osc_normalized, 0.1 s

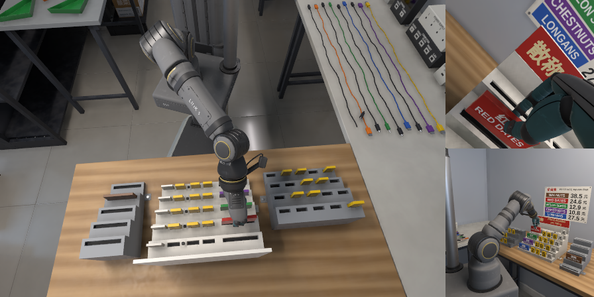R 557 360 987, 10 4 -99, 93 35 10, 0, tips 13 30 104, 14 46 105, 6 38 53. Base. Camera 683 362 1625, -43 -14 -89, -29 96 -1

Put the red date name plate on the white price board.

[0.000, -0.001, -0.006, -0.001, 0.014, 0.000, 1.00, 0.000, 0.000, 0.000, 0.000, 0.000, 0.000, 0.000, 0.000, 0.000, 0.000, 0.000, 0.000]
